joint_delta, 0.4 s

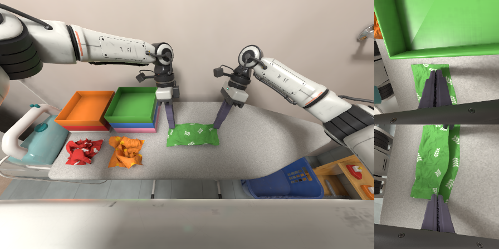R joints 66 32 -64 82 -86 102 142, 441 -124 915, -35 28 -90, 93 0 -36, 2. L joints 101 13 -120 73 -51 79 -42, 442 64 913, -36 -7 -93, 93 0 -36, 2. Torso joints 384. Base. Head 0 55. Camera 143 0 1342, 57 0 -82, 0 -100 0

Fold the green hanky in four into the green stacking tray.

R497492495481494495489499 L486491499476501507488498 B500500500 E500500
